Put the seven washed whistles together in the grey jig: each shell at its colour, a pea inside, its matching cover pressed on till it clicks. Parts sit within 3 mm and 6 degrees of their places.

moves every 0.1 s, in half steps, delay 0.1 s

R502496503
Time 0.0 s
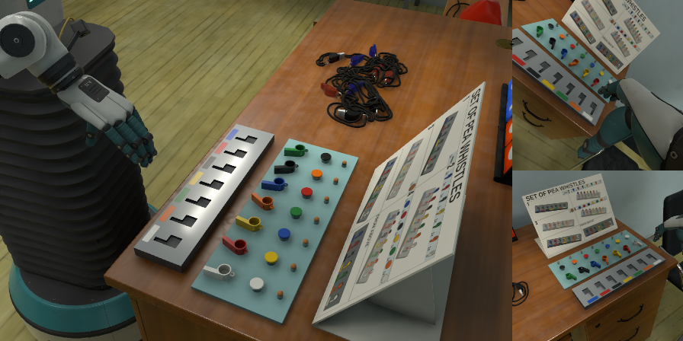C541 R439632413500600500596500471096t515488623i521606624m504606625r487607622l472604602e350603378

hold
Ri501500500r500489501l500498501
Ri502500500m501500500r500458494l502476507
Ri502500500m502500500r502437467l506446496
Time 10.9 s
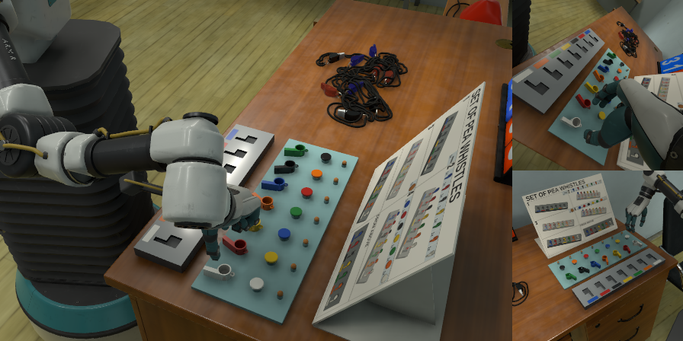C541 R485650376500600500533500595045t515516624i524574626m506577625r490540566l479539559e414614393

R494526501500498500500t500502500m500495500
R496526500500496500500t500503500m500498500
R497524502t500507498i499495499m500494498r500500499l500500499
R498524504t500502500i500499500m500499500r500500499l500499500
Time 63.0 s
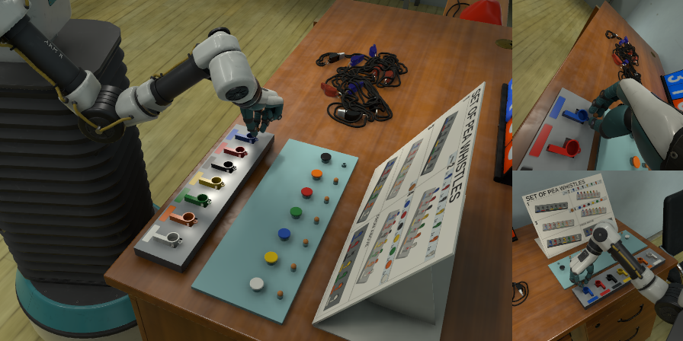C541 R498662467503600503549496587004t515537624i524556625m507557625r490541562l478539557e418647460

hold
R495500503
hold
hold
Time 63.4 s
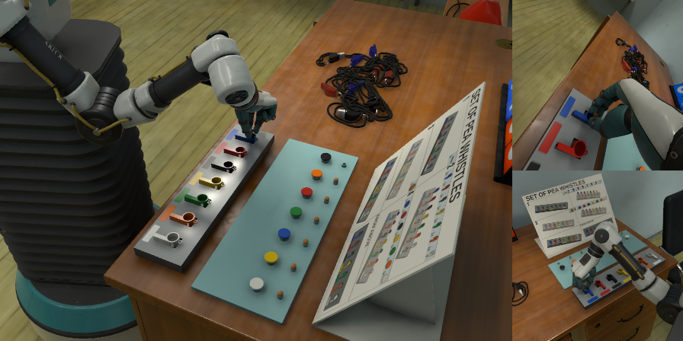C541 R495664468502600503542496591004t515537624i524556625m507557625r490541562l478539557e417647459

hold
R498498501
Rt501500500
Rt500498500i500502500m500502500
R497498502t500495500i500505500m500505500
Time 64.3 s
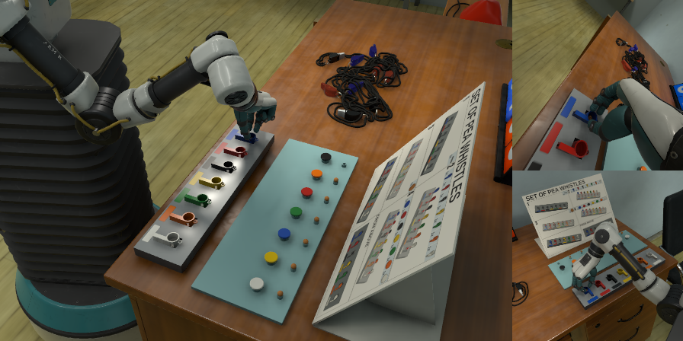C541 R495664468501600503542496591015t515532624i524561625m507562625r490541563l478539557e417647459

R536482474500514500500r500500502
R553490464500524500500l501500501
R569496451500530500500r500499501
R577496446499532498500
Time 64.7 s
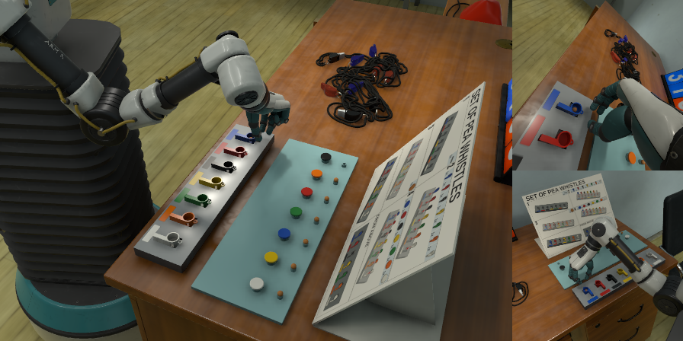C541 R504662462501600503552496585016t515531624i524563625m507563625r490541566l479539559e421645455

R580496442499534498500
R581496444499532498500t500499500
R580496442499532498500
R580496442499532498500
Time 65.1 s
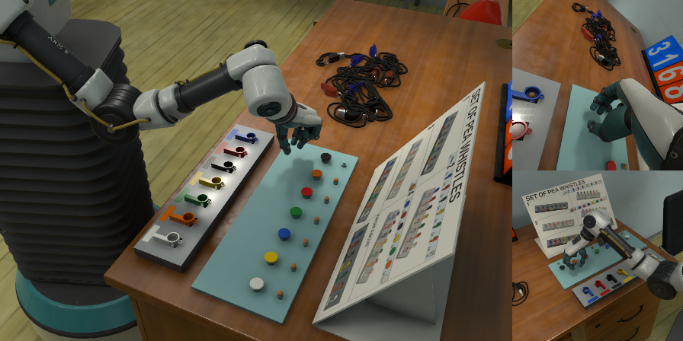C541 R520662450502600503570497572017t515531624i524563625m507563625r490540566l479539559e430638448

R577496446499532498500
R572498449497532499500
R557506460497530499500
R541514471499528498500
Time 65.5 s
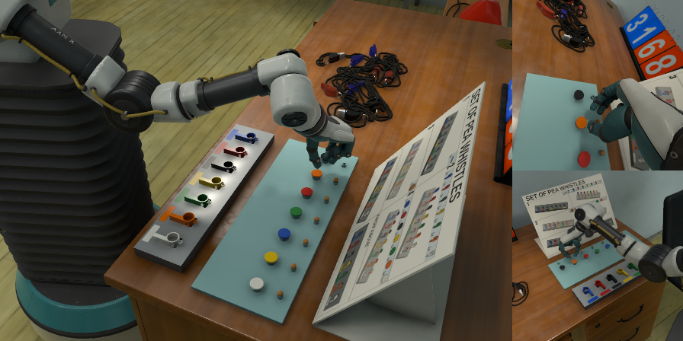C541 R535662439502600502584497555017t515530624i524563625m507563625r490540566l479539559e440628444

R523516484498522497500
R510514494498514497500
R501508502499506498500
R499502503
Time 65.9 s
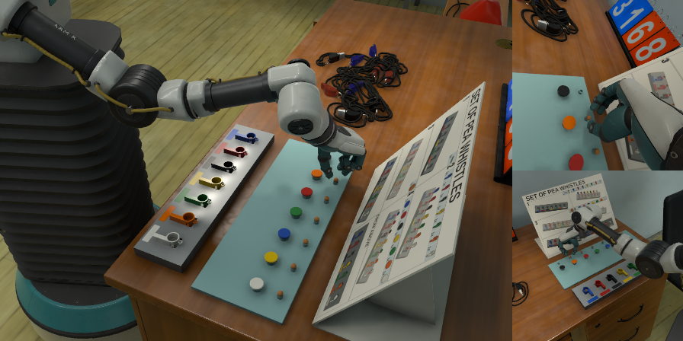C541 R540666435503600502590497543017t515530624i524563625m507563625r490540566l479539559e442625444

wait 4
R497496502
hold
R497496502
hold
hold
R498504501500504500500
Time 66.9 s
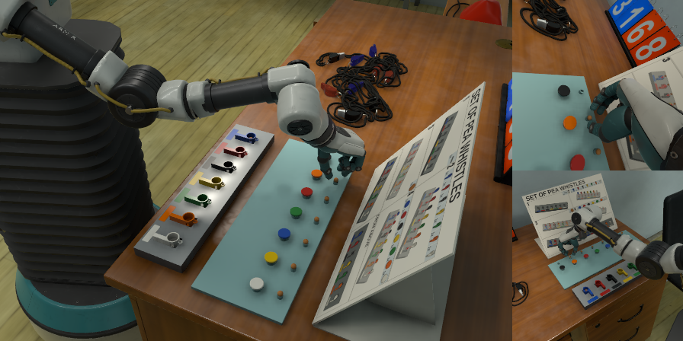C541 R540666435503600501590497543017t515530624i524563625m507563625r490540566l479539559e442625444

R498514501500506500500
R497520502
R497516502
R498510501
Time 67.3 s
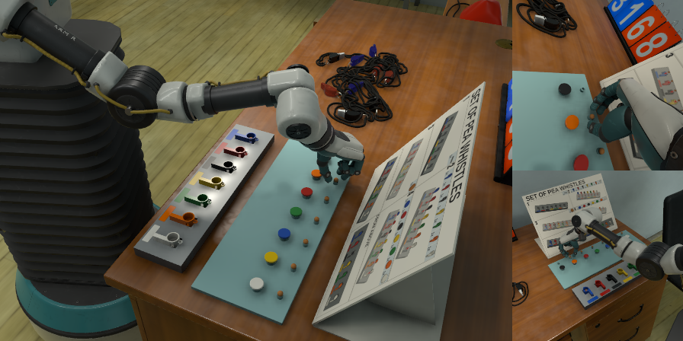C541 R540669435503600502591497541017t515530624i524563625m507563625r490540566l479539559e441626444

R499504503t500504500i500497500m500496500
R499498503500498500500
R499496503500496500500t500504500m500496500
R498496501t500504500i500497500m500496500
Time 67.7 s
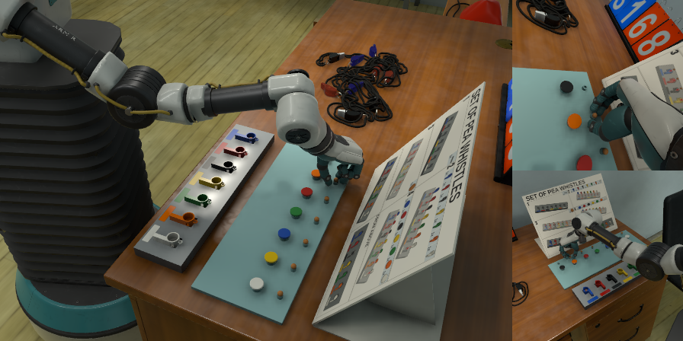C541 R540671436503600502591497541012t515533624i524560625m507560625r490540566l479539559e441626445

Ri500497500m500496500
Rt500503500i500497500
R497494502i499500500m500499500
R497480502499498498500r500500498l500500499
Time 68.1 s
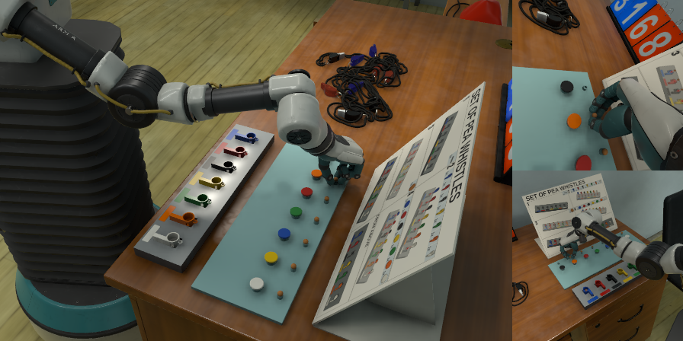C541 R540671435503600502591497542005t515536624i524557625m507556625r490540566l479539559e442625444

R491466505t500502499i500499500m500499500l500500498
R474454511500492500500r500501498
R449454520500488500500r500501498
R425466530500484500500l500500499
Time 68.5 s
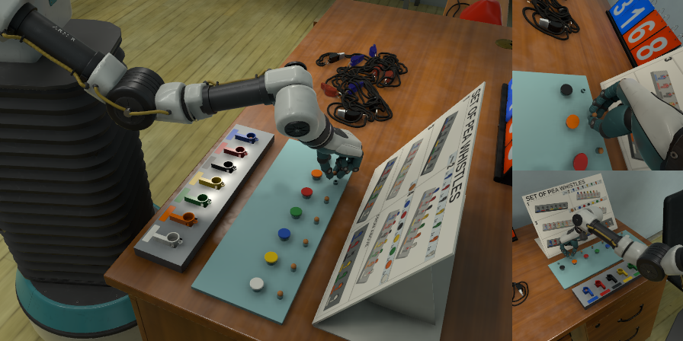C541 R538666436503600502589496544004t516537624i524557625m507556625r490540564l479539558e440627444

R408482537501484502500
R401492541501482502500
R399496541501482502500
R397498542501484502500
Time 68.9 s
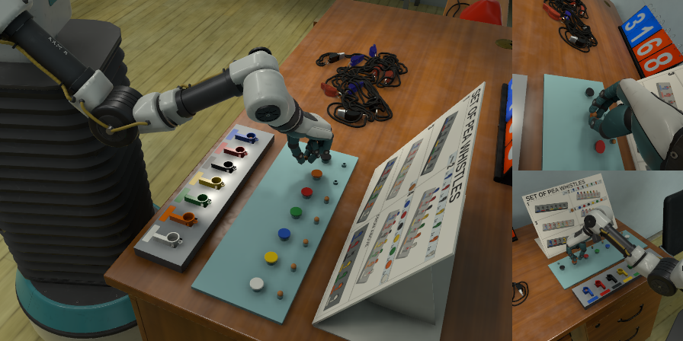C541 R522661442504600502584496554004t515537624i524557625m507555625r490541563l478539557e429639445

R399498541501484502500
R403498540499484503500
R408500537499482503500
R424502533501484502500
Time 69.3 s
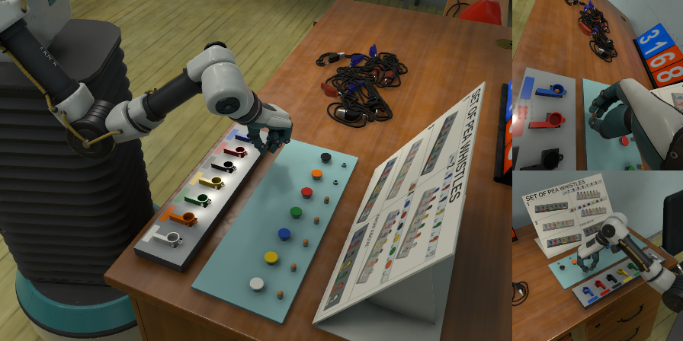C541 R502661450503600502578496563004t515537624i524557625m507555625r490541563l478539557e414648448

R442504524501486502500
R463508517501488502500
R480510509
R491506505500496500500
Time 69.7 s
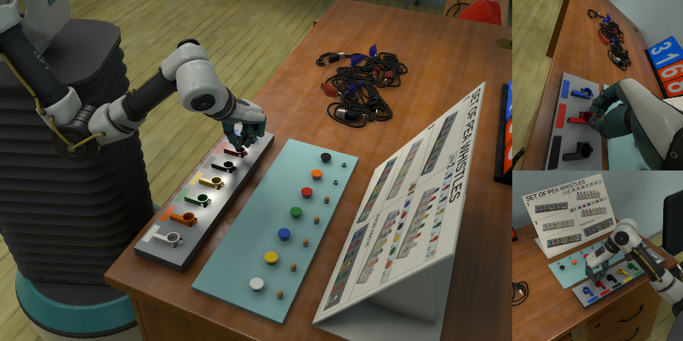C541 R490662455503600502571497570004t515537624i524557625m507555625r490541563l478539557e406652450

Rt500501500m500499499
hold
hold
Rt500501500
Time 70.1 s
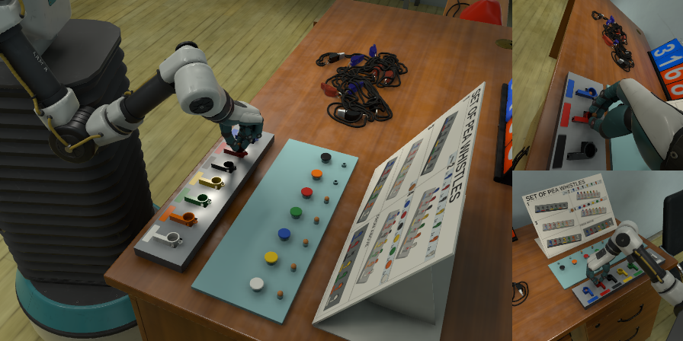C541 R489663455503600502570497571004t515537624i524557625m507555625r490541563l478539557e405653450

R500498500t500500499i500501500m500500501
Rt500498500i500503500m500503501
Rt500496500i500505500m500505500
R499498503t500495500i500505500
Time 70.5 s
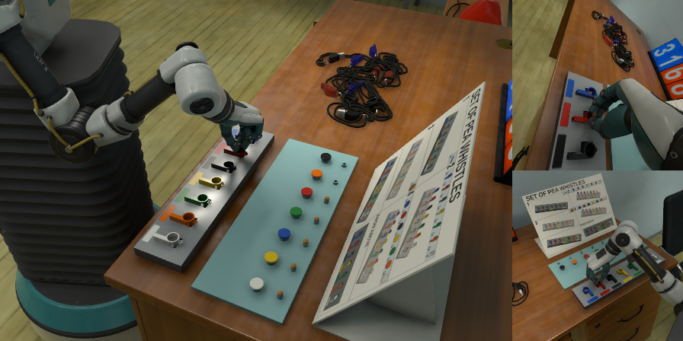C541 R489664455502600502570497571005t515536624i524558625m507556626r490541563l478539557e405653450

R499496503t500496500i500503500m500505500r500500502l500500501
R507488496l500500502
R518482487500502500500r500500502
R535484473500508500500r500500502
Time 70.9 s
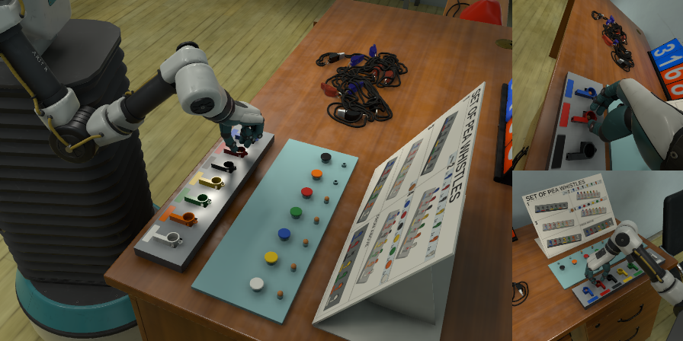C541 R490663455503600502570497571015t515532624i524563625m507562625r490541564l478539558e406652450

R551490461500514500500t500499501l501500501
R566494450500516500500
R576496444500516500500
R579496440499516498500
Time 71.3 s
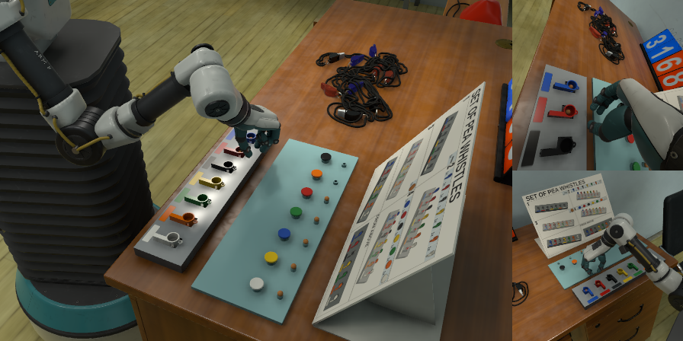C541 R500661447502600502575497566017t515531625i524563625m507563625r490541566l479539559e413648443

R579496440499516498500
R579496440499516498500
R579496440499516498500
R576496444499516498500
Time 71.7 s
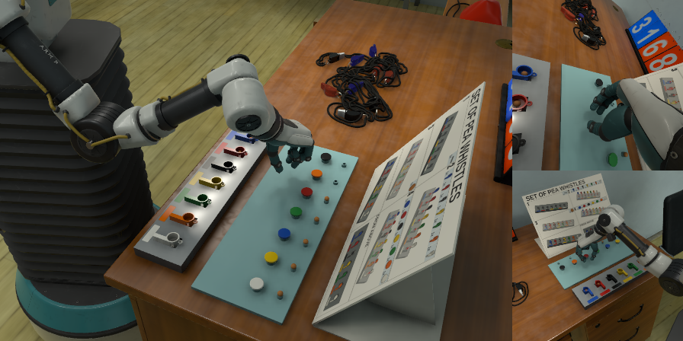C541 R516662435502600502582497557017t515531625i524563625m507563625r490541566l479539559e424640437

R571498447499516498500
R556506458497516499500
R540514470497514499500
R523516484499510498500
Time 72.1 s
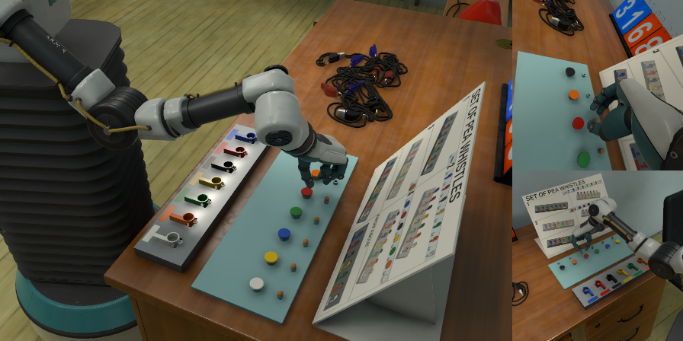C541 R530662424502600502588497548017t515531625i524563625m507563625r490541566l479539559e435630434

R510514494498506497500
R502508499
R499500503499502498500
hold
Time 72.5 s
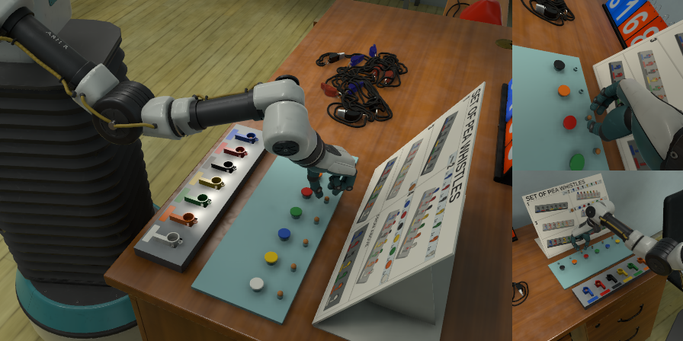C541 R534666421503600501590497543017t515531625i524563625m507563625r490541566l479539559e437628434

hold
hold
R497506502500502500500
R498516501500504500500
R498522501
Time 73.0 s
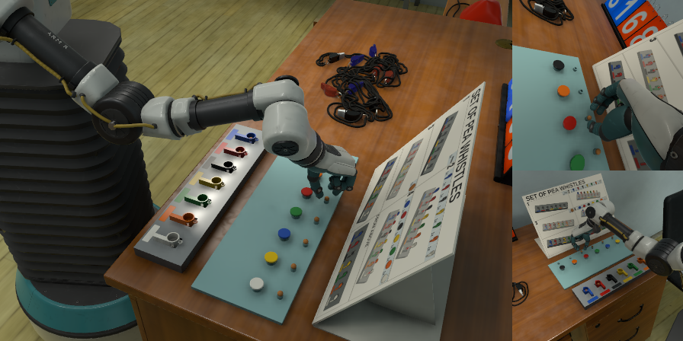C541 R534666421503600501591497542017t515531625i524563625m507563625r490541566l479539559e437628434

R499516503500502500500
R498510504
R499504503t500506500i500496500m500495500
R498500501500498500500
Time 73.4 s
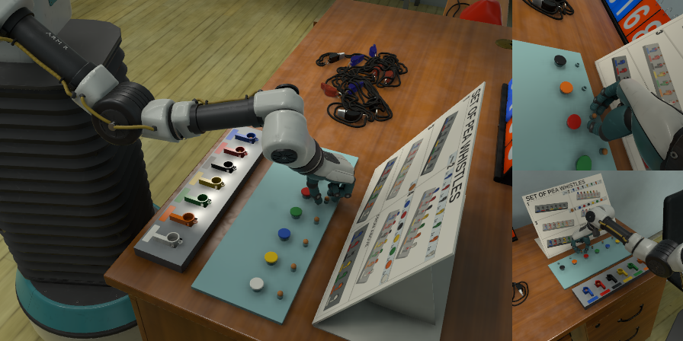C541 R534670421503600502591497541017t515531625i524563625m507563625r490541566l479539559e437629435

R498496501500496500500t500506500i500496500m500495500
R498496501500496500500i500495500m500496500
Rt500504499i500499500m500498499r500500499l500500499
Rt500501500i500498500m500499500r500499500l500500501
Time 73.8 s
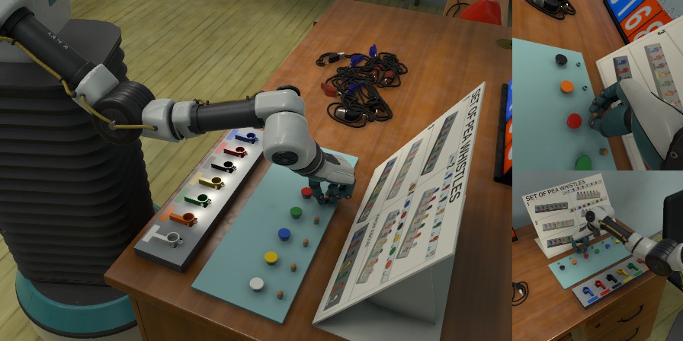C541 R534671421502600502590497543005t515537625i524558625m507557626r490541566l479539559e437628435

R497492502t500504499m500499500r500500499l500500499
R497480502m500499500r500500498
R493466504m499498499l500500498
R474456511t500501500
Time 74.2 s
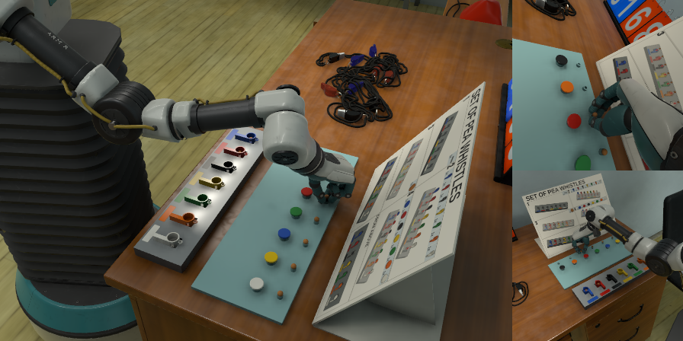C541 R534670421503600502590497543003t515538625i524557626m507556626r490541565l479539559e437628435

R450454522m500499500
R424466533r500500501l500500501
R408480540
R401492544
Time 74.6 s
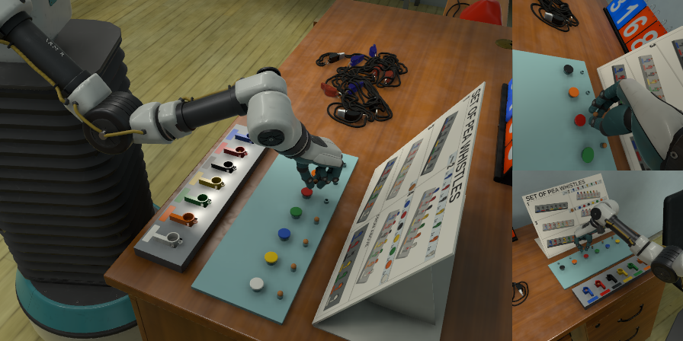C541 R525662425503600502590497543002t515539625i524557626m506555625r490540564l479539558e430635434

R399496545
R399498545
R399498545
R402498543
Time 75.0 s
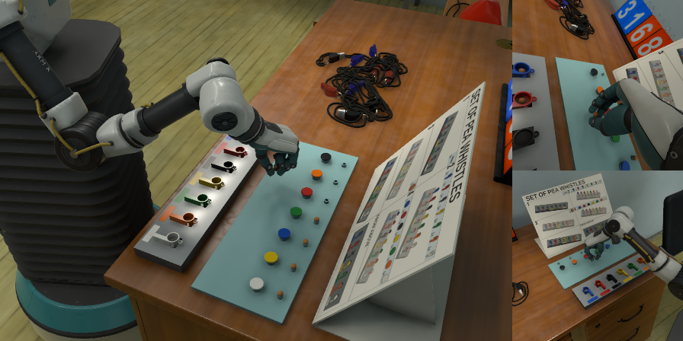C541 R505661433503600501590496543002t515539625i524557626m506555626r490540565l478539559e413647436

R410498541
R427500533
R443504526
R463508517
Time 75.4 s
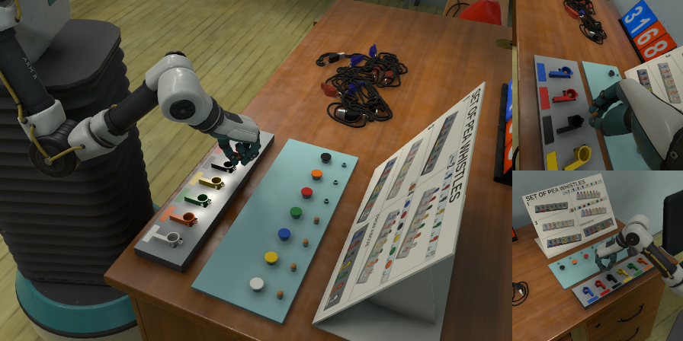C541 R488661441503600502590496543002t515539625i524557626m506555626r490540565l478539559e398653439

R480510509
R491506505
hold
hold
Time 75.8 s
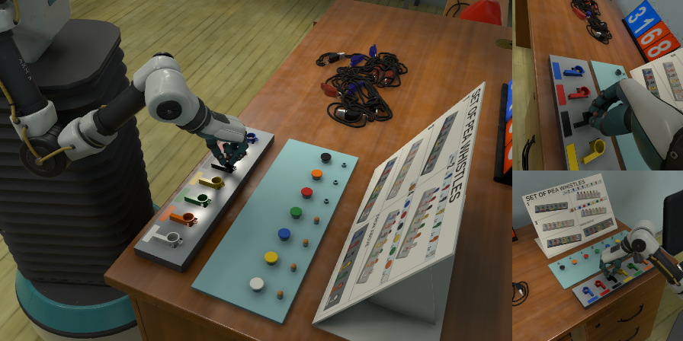C541 R483663443503600502590497543002t515539625i524557626m506555626r490540565l478539559e393655441

hold
R499496503
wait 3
R501498502499500498500
R503500501t500501500i500499500
Rt500498500i500502500m500502500
Rt500495500i500505500m500505500
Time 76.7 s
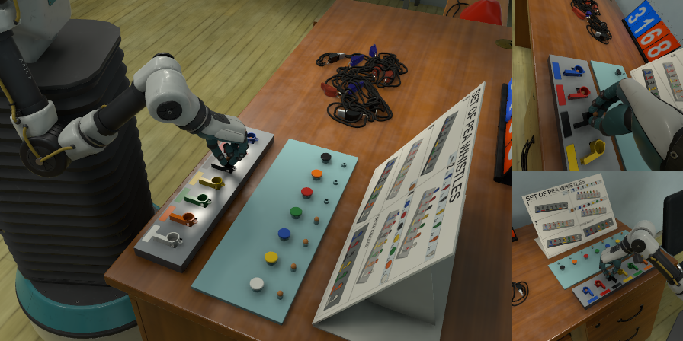C541 R483664443503600502590497543002t515539625i524557626m506555626r490540565l478539559e393655442

Rt500491500i500509500m500509500
R498494501t500493500i500505500m500506500r500500501l500500501
R506488494
R518480487
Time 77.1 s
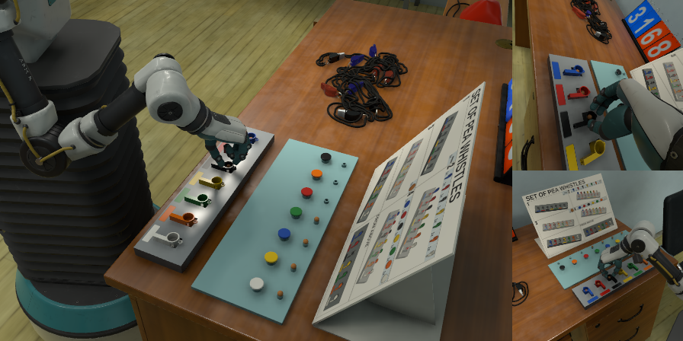C541 R483664443503600502590497543017t515531625i524564626m506563625r490540565l478539559e393655441

R535484473
R553490460
R567496447
R574496441
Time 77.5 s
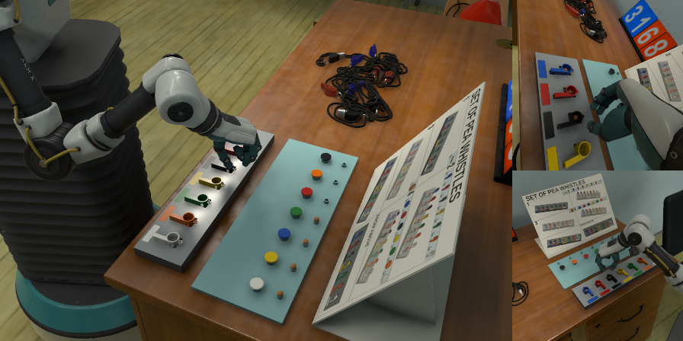C541 R490662437503600502590497543018t515530625i524564626m507563625r490540566l478539559e399652435

R578496439
R579494438
R579496438
R578496439
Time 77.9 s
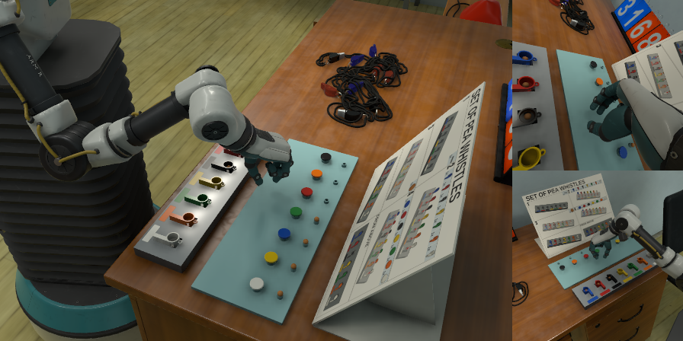C541 R506661425502600502590497543018t515530625i524564626m507563625r490540566l478539559e412644427

R574496441
R570498445
R556506458
R540514470
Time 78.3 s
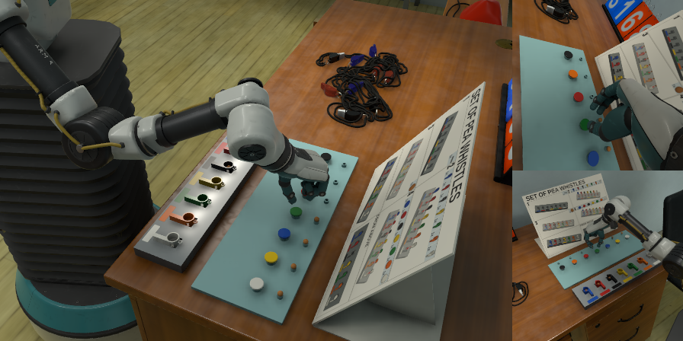C541 R521662412502600502590497543018t515530625i524564626m507563625r490540566l478539559e427633424

R523518484
R510514494
R502506499
hold
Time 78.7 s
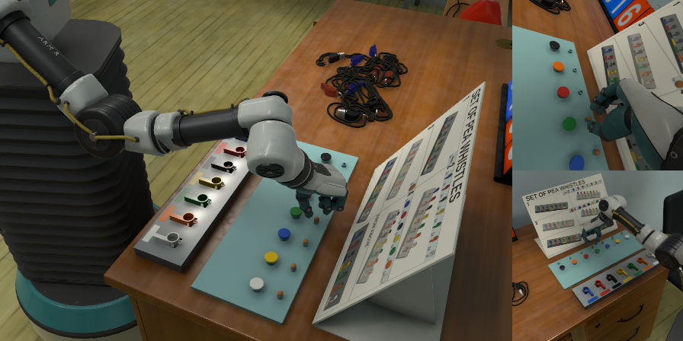C541 R528665407503600502590497543018t515530625i524564626m507563625r490540566l478539559e433628424

hold
hold
R498506504500502500500
R497516502498504501500
